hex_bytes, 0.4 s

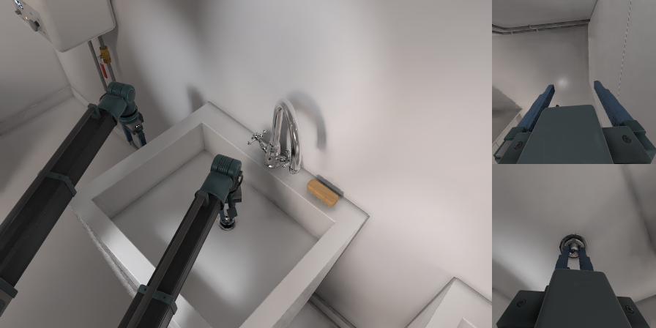R -36 1015 579, -1 100 1, 99 1 12, 19. L -355 1016 852, 0 100 0, 73 0 -69, 80. Camera 1048, 2 79 61, 100 -2 0

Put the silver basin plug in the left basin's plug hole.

7F480182D7F3804803FF780080C82F800800800000
